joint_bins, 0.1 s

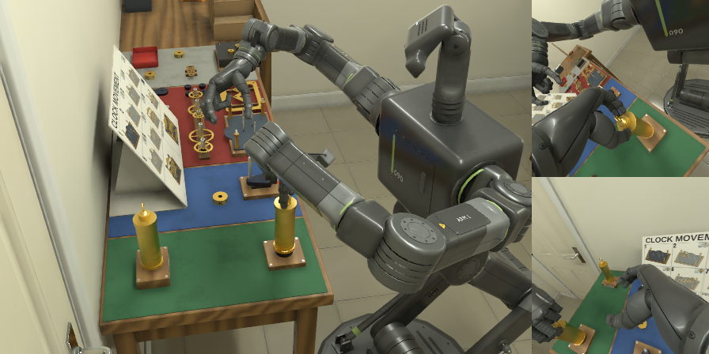R joints -34 91 70 124 104 -56 68, 415 -262 263, 15 75 -64, 98 -19 0, 62, tips 15 8 125, 24 85 126, 7 85 125, -10 40 66, -21 39 59. L joints 112 20 -86 91 135 -76 -52, 375 -44 178, -1 0 -100, 56 83 0, 30, tips 15 -24 124, 24 -69 125, 6 -69 125, -10 -41 59, -22 -40 54. Torso joints 237. Base. Camera 795 825 969, -31 -73 -61, -92 40 0

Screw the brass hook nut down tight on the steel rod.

127 128 127 128 128 129 128 166 128 128 128 128 128 128 128 128 128 128 128 128 128 128 128 142 134 115 145 112 152 176 81 128 128 128 128 128 128 128 128 128 128 128 128 128 128 128 129 128 128 128
